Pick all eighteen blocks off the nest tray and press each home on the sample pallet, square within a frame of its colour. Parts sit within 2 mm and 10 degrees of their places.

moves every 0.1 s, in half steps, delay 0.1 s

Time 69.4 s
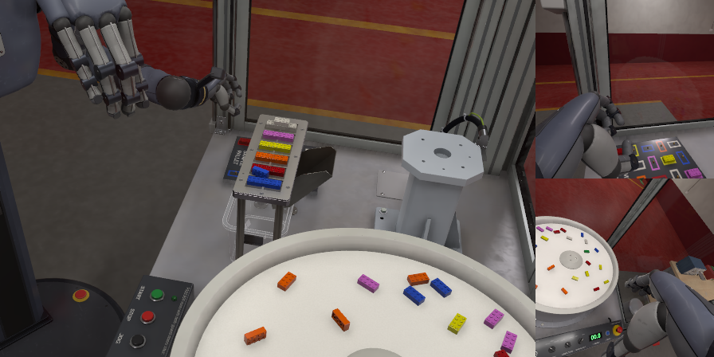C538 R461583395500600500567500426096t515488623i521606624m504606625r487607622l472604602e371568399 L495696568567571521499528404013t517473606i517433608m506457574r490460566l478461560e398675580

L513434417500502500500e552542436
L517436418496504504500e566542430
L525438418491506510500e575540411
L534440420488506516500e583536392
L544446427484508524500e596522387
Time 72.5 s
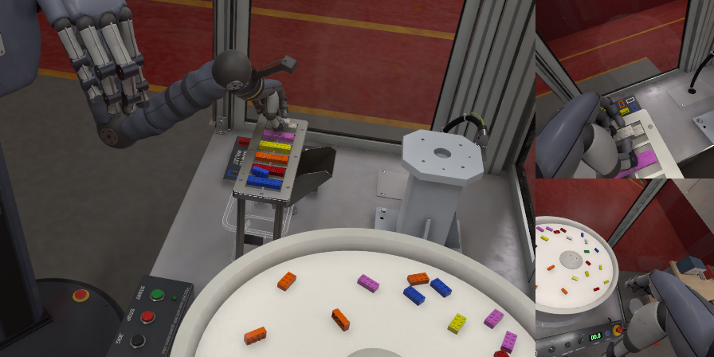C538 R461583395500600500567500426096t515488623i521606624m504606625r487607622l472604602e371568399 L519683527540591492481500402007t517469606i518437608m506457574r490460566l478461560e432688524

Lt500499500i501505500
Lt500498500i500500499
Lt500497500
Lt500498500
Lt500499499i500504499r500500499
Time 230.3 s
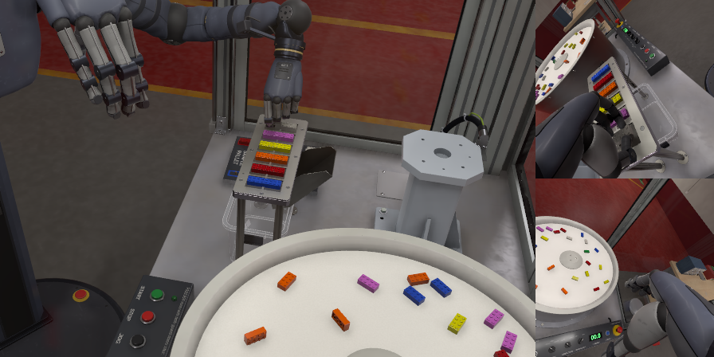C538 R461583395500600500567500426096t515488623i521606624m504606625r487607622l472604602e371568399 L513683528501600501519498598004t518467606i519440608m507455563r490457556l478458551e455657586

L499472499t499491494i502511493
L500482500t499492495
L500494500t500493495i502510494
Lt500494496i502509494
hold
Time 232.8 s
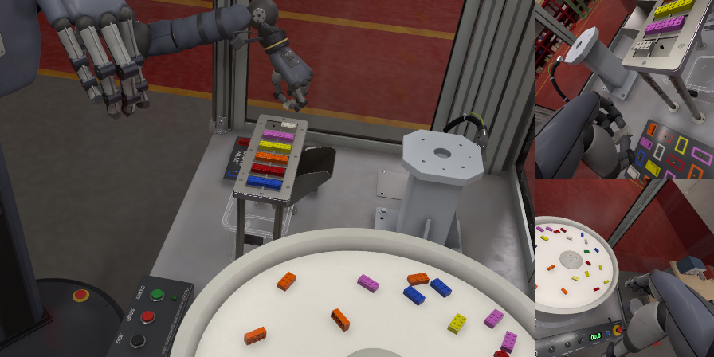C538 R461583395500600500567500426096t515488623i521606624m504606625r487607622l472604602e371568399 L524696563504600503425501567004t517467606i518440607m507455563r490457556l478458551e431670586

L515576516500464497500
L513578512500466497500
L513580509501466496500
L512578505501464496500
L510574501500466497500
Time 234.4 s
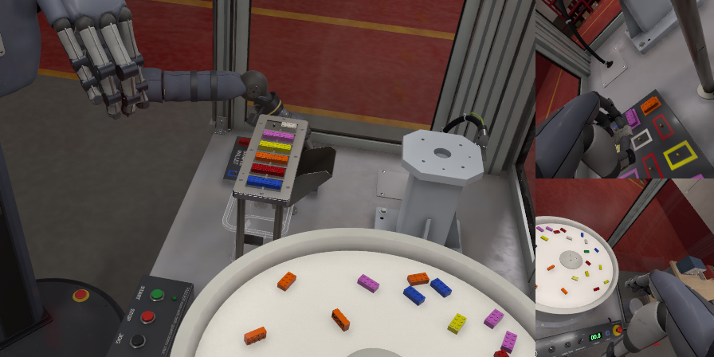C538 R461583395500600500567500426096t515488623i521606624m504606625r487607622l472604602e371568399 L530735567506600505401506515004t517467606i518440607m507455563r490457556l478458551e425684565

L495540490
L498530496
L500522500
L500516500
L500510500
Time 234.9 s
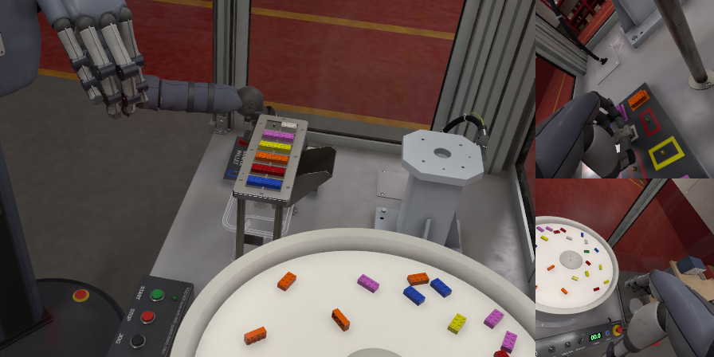C538 R461583395500600500567500426096t515488623i521606624m504606625r487607622l472604602e371568399 L530744566509599507401508515004t517467606i518440607m507455563r490457556l478458551e424685562

L499508501
L499508501
L497508500
L497512500
hold
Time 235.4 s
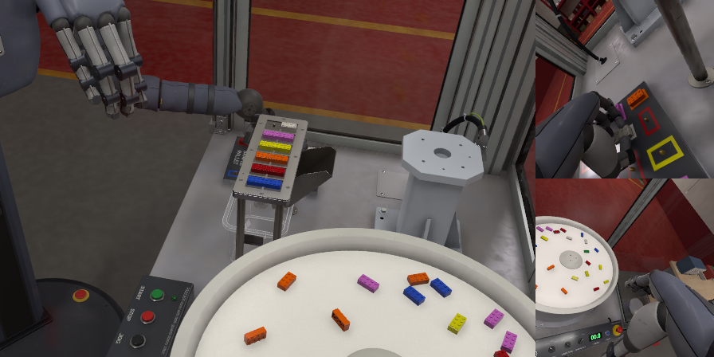C538 R460583395500600500567500426096t515488623i521606624m504606625r487607622l472604602e371568399 L530745566510599508402509515004t517467606i518440607m507455563r490457556l478458551e424685562

L497512500
hold
hold
Lt500498499i501504498
L497508500t501500500i500501500
L497506500t500502500i500498500
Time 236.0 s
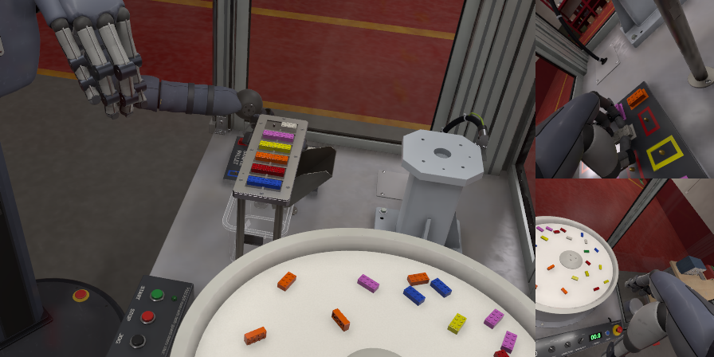C538 R460583395500600500567500426096t515488623i521606624m504606625r487607622l472604602e371568399 L530745566511599507402509515004t517467606i518440607m507455563r490457556l478458551e424685562

L499504501t500504501i500497500
Li500497500
L500500500t500502500
L500494500i499497501
L501486501500500503500i499497501
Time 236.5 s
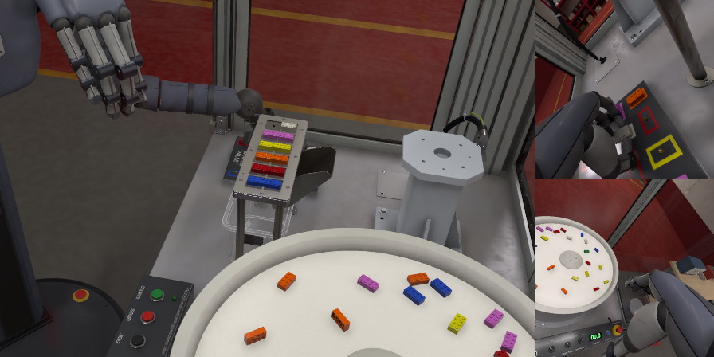C538 R460583395500600500567500426096t515488623i521606624m504606625r487607622l472604602e371568399 L530745566510599507402508515009t517470606i518437607m507455563r490457556l478458551e424685562

L502482510493500510500m500501503r500502502l500501502
L505480515490500518500m500501507r500501504l501503503
L503488511491500513500m500502507r500503504l501502505
Lm500500506r500501506l500501503
Lm500500505r500500504l500500502
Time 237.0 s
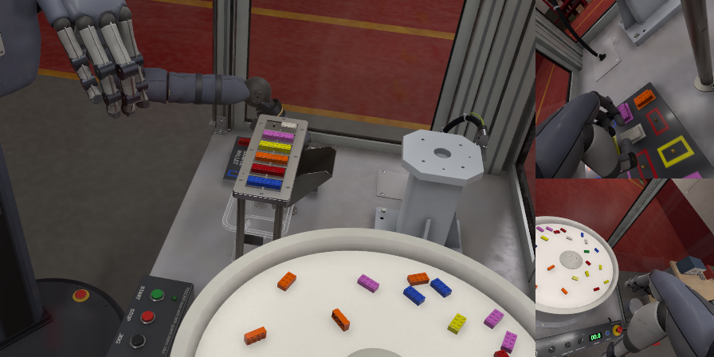C538 R461583395500600500567500426096t515488623i521606624m504606625r487607622l472604602e371568399 L530741568501600502401500515009t517471606i518435607m507457570r490460560l479461555e428683566

Lr500500504l500500502
Lt500496500i500504500r500500503l501500504
hold
Lt501496500i501505500
Li501505500
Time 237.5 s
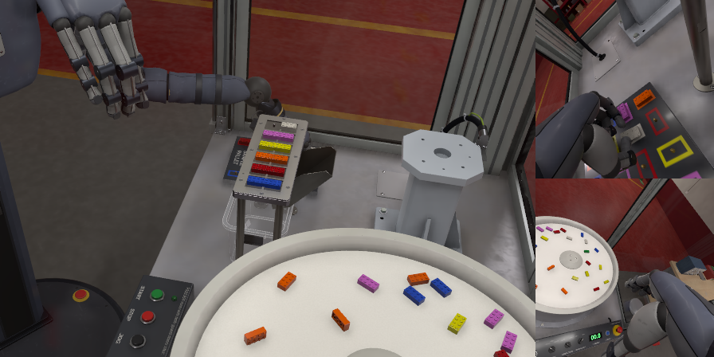C538 R461583395500600500567500426096t515488623i521606624m504606625r487607622l472604602e371568399 L530741568501600502401500515005t517467606i518438607m507457574r490460566l479461560e428683566

Li500505500
Lt500498500
Lt500498500i500502500
Lt500497500
Lt500499499i501502499
Lt501493496i502509496m500499498r500500498l500500498
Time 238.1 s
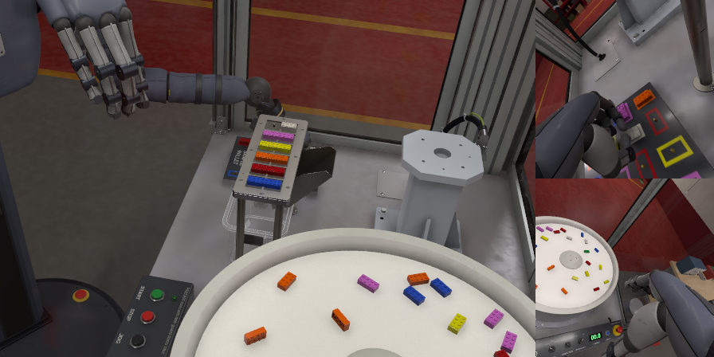C538 R461583395500600500567500426096t515488623i521606624m504606625r487607622l472604602e371568399 L530741568501600502401500515000t518464606i519444608m507457574r490460566l479461560e428683566

Lt500500499i500502499m499499500r500501500l500500499
Lt500493497i500505497m500500499r500500499l500500498
Lt499501502i499495502m500500502r500500501l500500501
L500504500m500500501
L500506500
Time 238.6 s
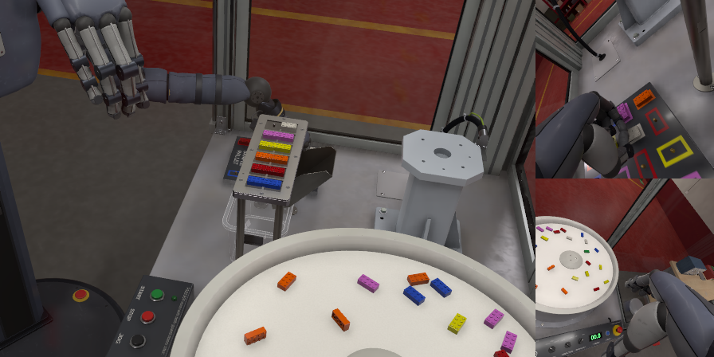C538 R461583395500600500567500426096t515488623i521606624m504606625r487607622l472604602e371568399 L530741568501600502401500515000t518460604i519448606m507457573r490460565l479461558e428683566

L500508500
L500508500
L497510500
L497512500
L497514500
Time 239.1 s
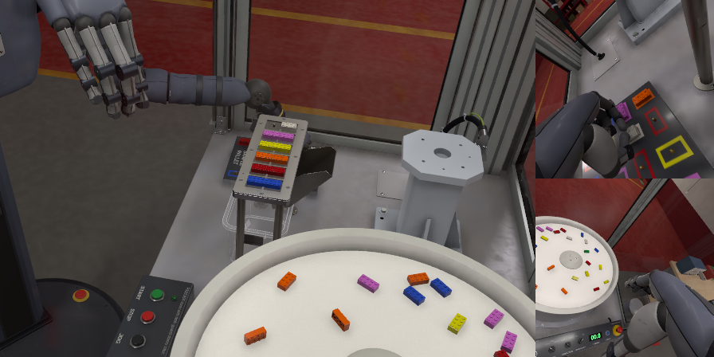C538 R461583395500600500567500426096t515488623i521606624m504606625r487607622l472604602e371568399 L530743568501600502401501515000t517462606i519444607m506456574r490460566l478461560e428683565

L497514500t500501501i499500502
L497516500t501498500i500501500
Lt501495498i501505498m500500497r500500498l500500498
Lt502491496i502508496r500500497l501500497
Lt501493497m500500497r500500497
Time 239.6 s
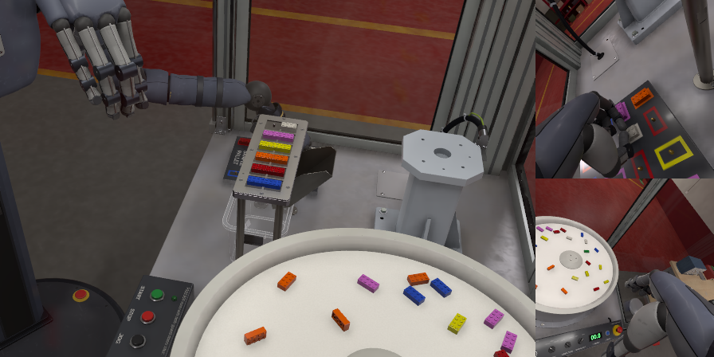C538 R461583395500600500567500426096t515488623i521606624m504606625r487607622l472604602e371568399 L531744567501600502401501515000t518459604i519444607m506456573r490460565l478461559e429683565

L492508500t499505503i499499502m500500503r500500502l500500502
Lt499506503m500500503r500500502l500500502
Li499499503r500500502
Li499499502r500500501l500500501
Lt500503502i499500502
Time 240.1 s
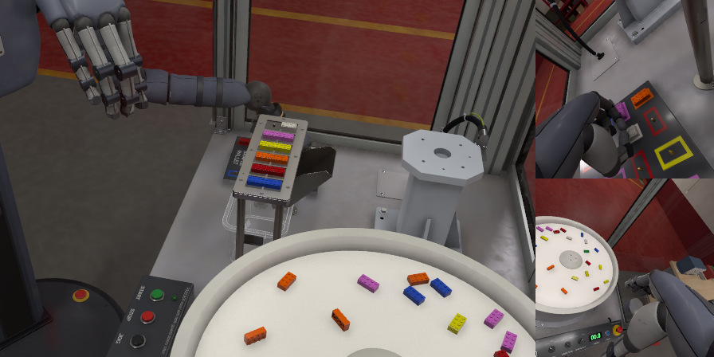C538 R460583395500600500567500426096t515488623i521606624m504606625r487607622l472604602e371568399 L531744567501600502401501515000t518460605i519444607m506456574r490460565l479461559e429683565

L501502501500500500500t500503502
Lt500503502
Lt500503502
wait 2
L496510502500500503500t499502501
L493514502
L493516502500500503500i499499500
L493518502
hold
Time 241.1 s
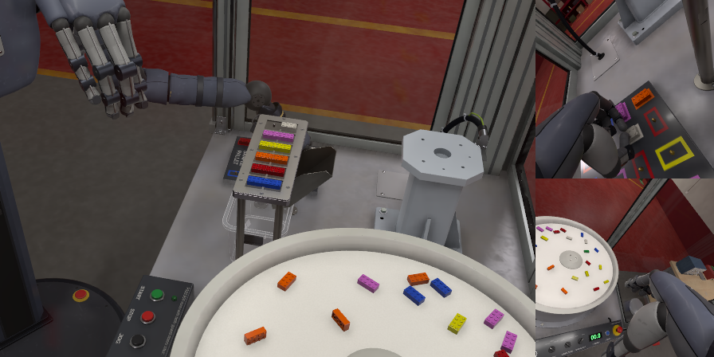C538 R460583395500600500567500426096t515488623i521606624m504606625r487607622l472604602e371568399 L531744567501600502401501515000t518462605i518443608m506456574r490460566l478461560e429683565

Lt499503503
Li500501501
hold
L493514502t499509503i499495500
L493508502t499514503i498490500
L494498500t499516503i498489500
L497482500t500514503i499494500
L501462501500502500500t501500499i500499500
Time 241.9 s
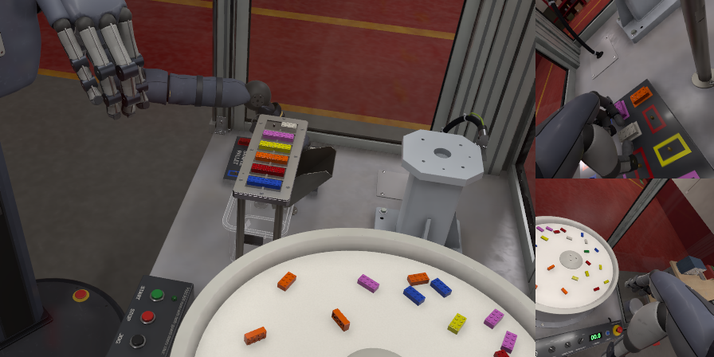C538 R461583395500600500567500426096t515488623i521606624m504606625r487607622l472604602e371568399 L530743568500600502401500515016t517475608i517433608m506456574r490460566l478461560e428683565

L499450501499514501500t501495498i500502500
L497440500499526501500t500494498
L493426499497532500500
L491412498497536500500
L490400493497538500500t500499500
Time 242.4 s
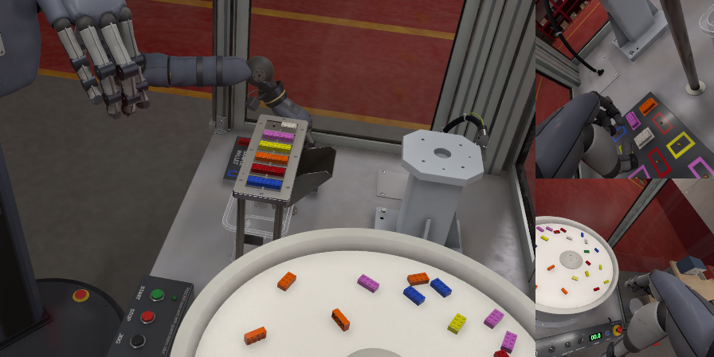C538 R461583395500600500567500426096t515488623i521606624m504606625r487607622l472604602e371568399 L529728568500600501406500533011t517472606i517435608m506456574r490460566l478461560e428679574

L489396488496538502500
L488396481496538502500e520468537
L487398478496538502500
L489404474497538500500
L488408468497538500500
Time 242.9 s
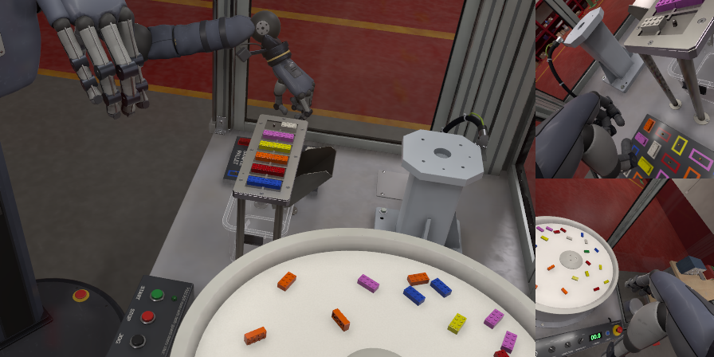C538 R461583395500600500567500426096t515488623i521606624m504606625r487607622l472604602e371568399 L526701563500600499423501564010t517471606i517435608m506456574r490460566l478461560e431671585

L488414465497538500500
L488422460496538502500
L489430455496538502500
L492438452497538500500
L493446448497536500500
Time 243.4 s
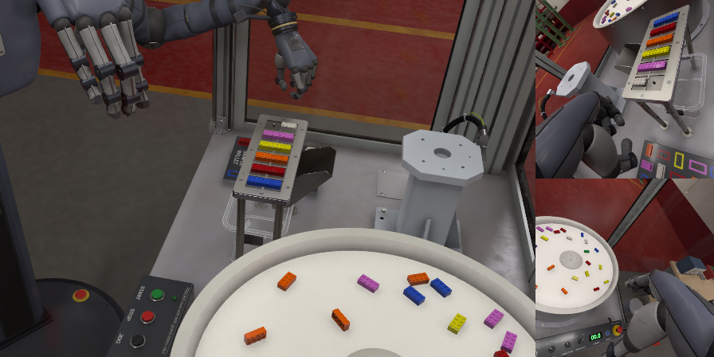C538 R461583395500600500567500426096t515488623i521606624m504606625r487607622l472604602e371568399 L522680553499600497450502586010t517471606i517435608m506456574r490460566l478461560e441662590

L493454445497536500500
L494464444496538499500
L494474444496538499500
L496484445496536499500
L499492448496536499500
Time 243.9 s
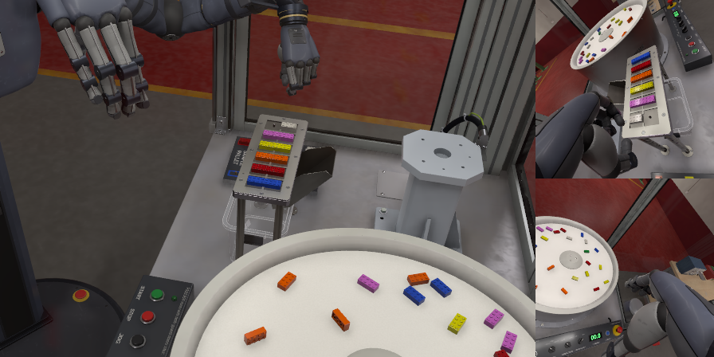C538 R461583395500600500567500426096t515488623i521606624m504606625r487607622l472604602e371568399 L520670538499600495482505598010t517471606i517435608m506456574r490460566l478461560e452656589

L499502453497536497500
L498512460497536497500
L498520472496534499500
L499524483497526500500
L501528493499514499500
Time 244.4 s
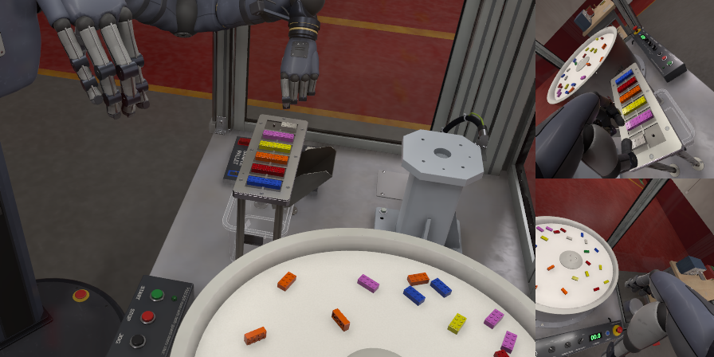C538 R461583395500600500567500426096t515488623i521606624m504606625r487607622l472604602e371568399 L520672527498600492515508599010t517471606i517435608m506456574r490460566l478461560e461652586

L499532499
L497522500
L499508501500500500500
hold
hold
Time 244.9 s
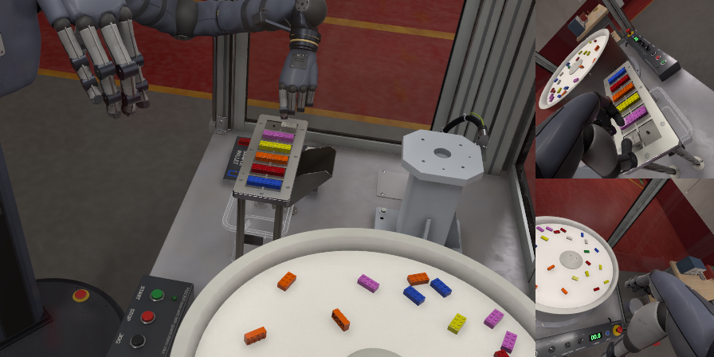C538 R461583395500600500567500426096t515488623i521606624m504606625r487607622l472604602e371568399 L520678527498600492519508598010t517471606i517435608m506456574r490460566l478461560e461653585

L501514499
L501530499
L500536500
L500530500
L500524500
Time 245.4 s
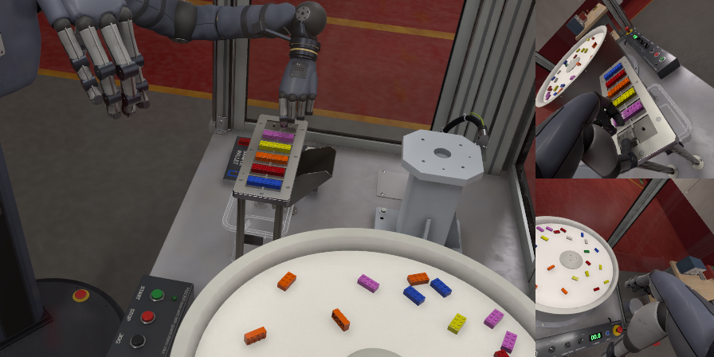C538 R461583395500600500567500426096t515488623i521606624m504606625r487607622l472604602e371568399 L520683527498600492519508598010t517471606i517435608m506456574r490460566l478461560e460655584

L500518500
L500510500
hold
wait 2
Lt500496500i500505500
hold
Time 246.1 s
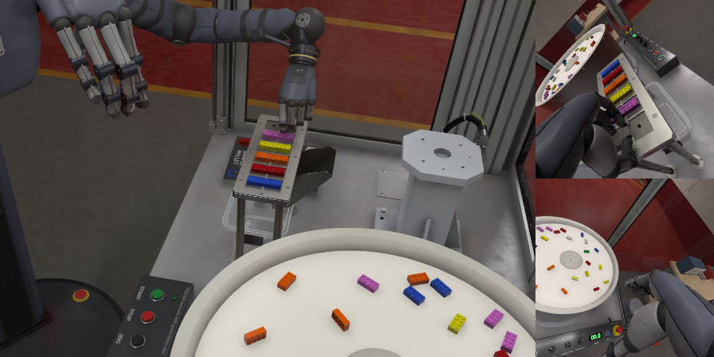C538 R460583395500600500567500426096t515488623i521606624m504606625r487607622l472604602e371568399 L520686527499600492519509598010t517471606i517435607m506456574r490460566l478461560e459656584

hold
L500504500t500498500i500505500
Li500499500
Lt501499498i501503498
Lt501490494i502511494m500500497r500500498l501500498
Lt502483490i503517490r500500497
Lt502481489i504519488m500500497l501500497
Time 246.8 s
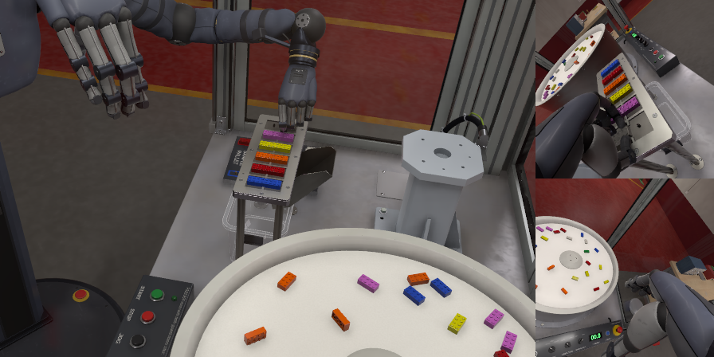C538 R461583395500600500567500426096t515488623i521606624m504606625r487607622l472604602e371568399 L520686527499600492519508598004t518467605i518440607m506456573r490460566l479461559e459656584

Lt502479488i504521487m500500497r500500497l501500497
Lm500500497r500500497
Lt502479488m500500497r500500497l500500498
Lm500500497r500500497l500500498
hold
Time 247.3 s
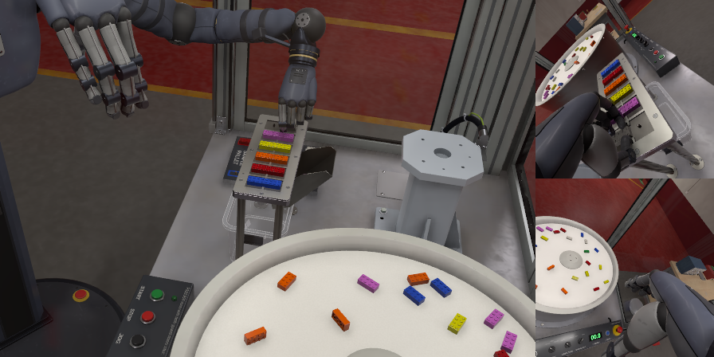C538 R460583395500600500567500426096t515488623i521606624m504606625r487607622l472604602e371568399 L520686527499600492518508598003t518467606i519440608m506456568r491460561l479461555e459656584

Lm500500497r500499497l500499498
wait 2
Lm500499498r499499499l500499499
hold
L499504501
L499502501r500499499l500499499
hold
L500500500
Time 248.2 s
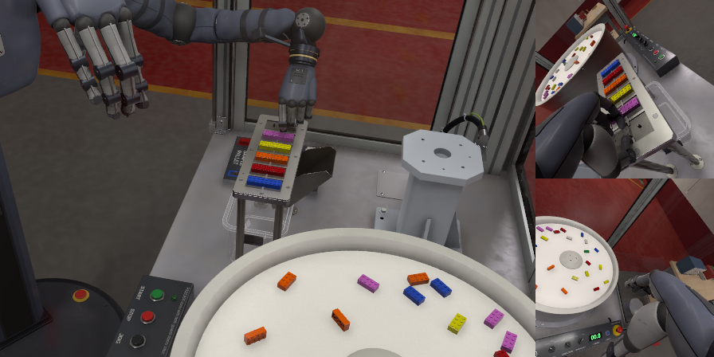C538 R461583395500600500567500426096t515488623i521606624m504606625r487607622l472604602e371568399 L520686527499600492518508598004t518467606i519440608m506455563r490458556l478459551e459656584

hold
L500498500501500499500
L500498500503500500500
L500498500503500500500
L500496500503500500500
L500496500504500498500
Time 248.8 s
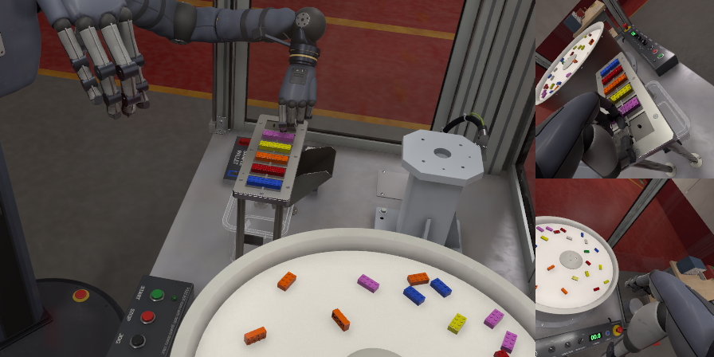C538 R461583395500600500567500426096t515488623i521606624m504606625r487607622l472604602e371568399 L520686527499600494518506598004t518467607i519441608m506455563r490458556l478458551e460655584

hold
L500494500503500500500
L499494499503500500500
L499494499504500498500
L499492499
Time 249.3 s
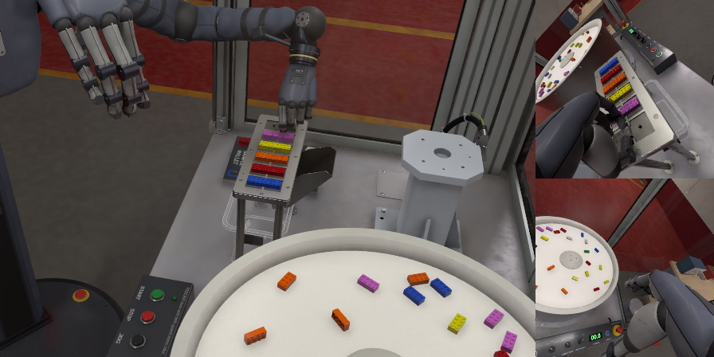C538 R461583395500600500567500426096t515488623i521606624m504606625r487607622l472604602e371568399 L520686527499600497518503598003t518467607i519441609m506455563r490458556l478458551e460655584

L499492499504500498500
L499492499
hold
L499490499501500499500
hold
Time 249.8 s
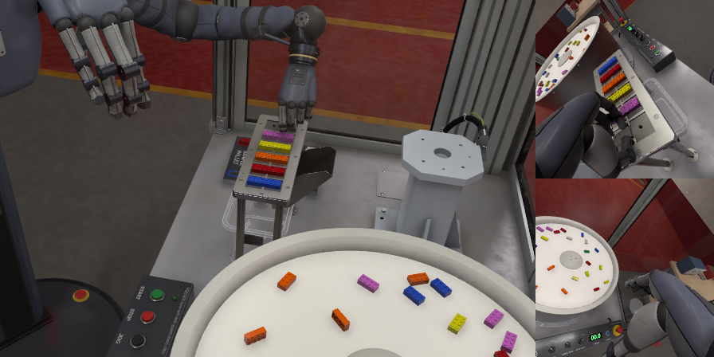C538 R461583395500600500567500426096t515488623i521606624m504606625r487607622l472604602e371568399 L520685527500600499518501598003t518467608i519441609m506455563r490458556l478458551e461654584

L499488499
Lt502479485i504520484r500499500
L499488499t503476484i505522483
L499486499
L499484499501500499500
L500482497
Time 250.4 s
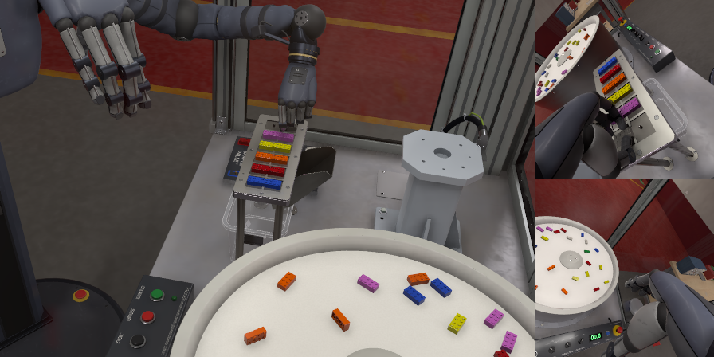C538 R461583395500600500567500426096t515488623i521606624m504606625r487607622l472604602e371568399 L520685527500600500519500598003t517466608i518441610m506455563r490457556l478458551e461654585

L503482497501500501500
L501488499
L493498502497500497500
L493496502
L501486499501500501500
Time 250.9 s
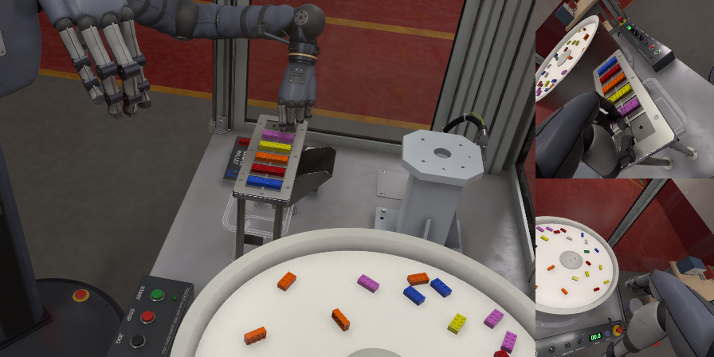C538 R461583395500600500567500426096t515488623i521606624m504606625r487607622l472604602e371568399 L520685527501600500519500598003t517466608i518441610m506455563r490457556l478458551e461653585

hold
L494498500497500497500
L494496500
L501484499501500501500
hold
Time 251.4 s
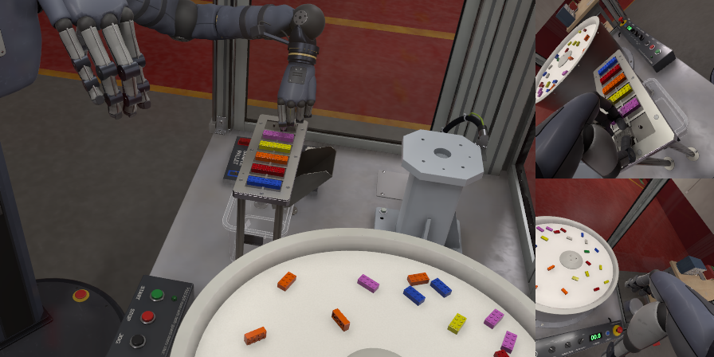C538 R461583395500600500567500426096t515488623i521606624m504606625r487607622l472604602e371568399 L520685527500600500519500598003t517466608i518441610m506455563r490457556l478458551e460654585

L494496500499500499500
hold
L500482497503500500500
L500484497
L494496500497500497500
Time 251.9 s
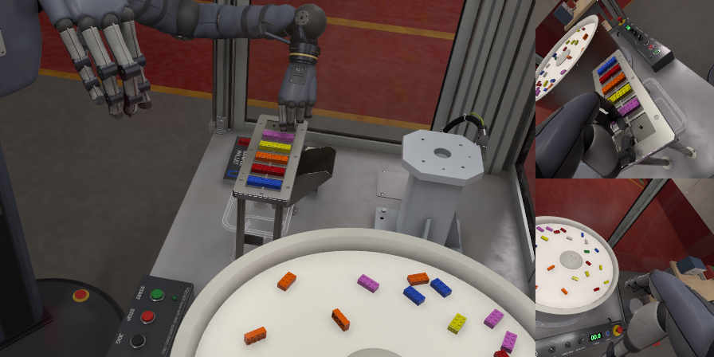C538 R461584395500600500567500426096t515488623i521606624m504606625r487607622l472604602e371568399 L520685527499600502519498598003t518466609i518441610m506455563r490457556l478458551e461653585

hold
L500482497501500501500
hold
L494496500497500497500
L494494500497498497500
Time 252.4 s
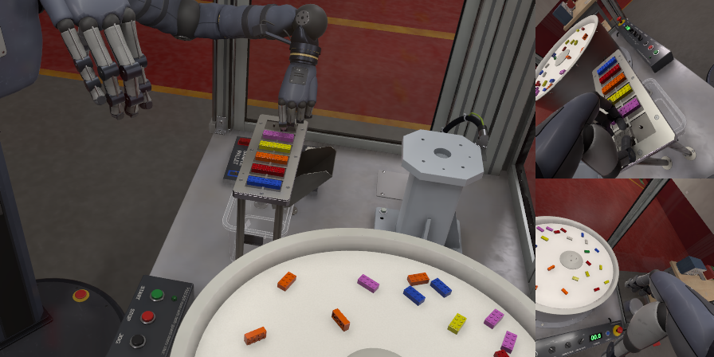C538 R461584395500600500567500426096t515488623i521606624m504606625r487607622l472604602e371568399 L520685527499600501519499598003t518466609i518441610m506455563r490457556l478458551e461653585

L500480497503498500500
hold
L494496500496500499500
hold
L500480497503500500500
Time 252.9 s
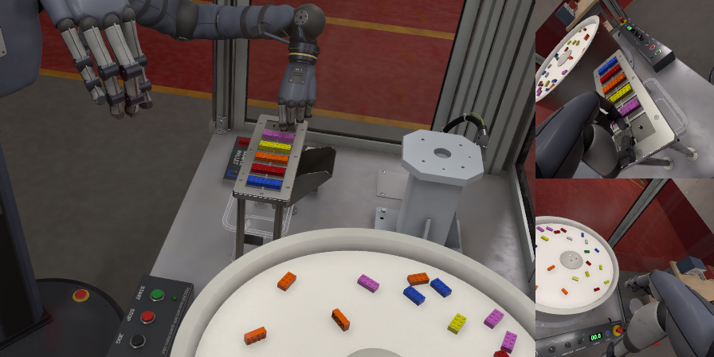C538 R461583395500600500567500426096t515488623i521606624m504606625r487607622l472604602e371568399 L520685527500600499518501598003t517466608i518441610m506455563r490457556l478458551e460654585

hold
L494496500497500497500
hold
L500480497501500501500
L501482496
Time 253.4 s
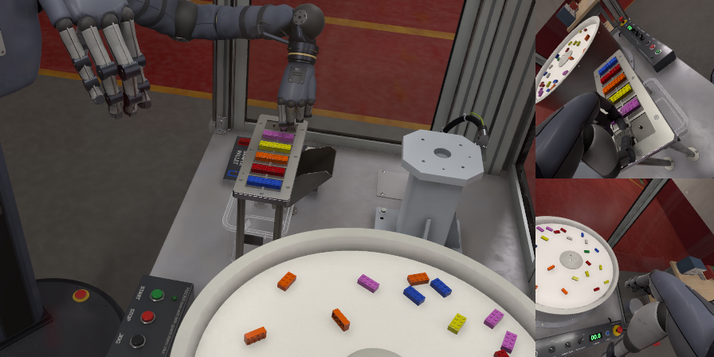C538 R461583395500600500567500426096t515488623i521606624m504606625r487607622l472604602e371568399 L520685527501600500519500598003t517466609i518441611m506455563r490457556l478458551e460654585

L494496500499500499500
hold
L500480497503500500500
L500482497
L494496500496500499500
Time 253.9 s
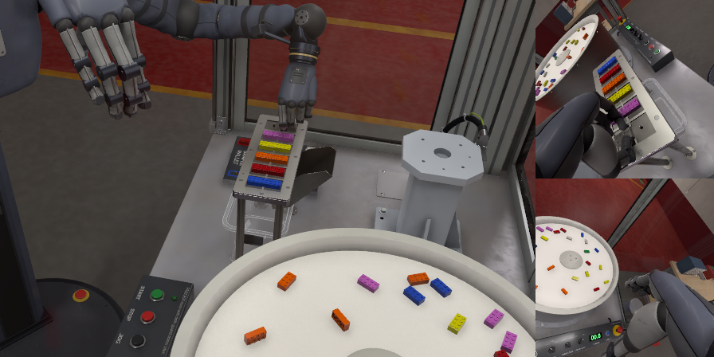C538 R461584395500600500567500426096t515488623i521606624m504606625r487607622l472604602e371568399 L520684527499600502519498598003t518466609i518441611m506455563r490457556l478458551e461653585

hold
L500480497503500500500
L504478496
L501484499
L499488499497498497500
